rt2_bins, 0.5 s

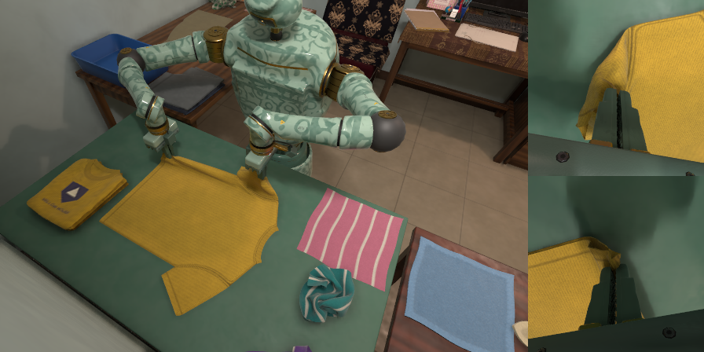R 494 -220 809, -7 1 -100, -100 0 7, 3. L 452 128 864, -5 0 -100, 100 0 -5, 2. Base. Camera 962 391 1541, -57 -29 -77, -48 87 3

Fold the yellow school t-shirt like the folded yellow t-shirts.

0 146 128 135 127 140 128 242 181 128 142 129 139 128 245 128 128 128
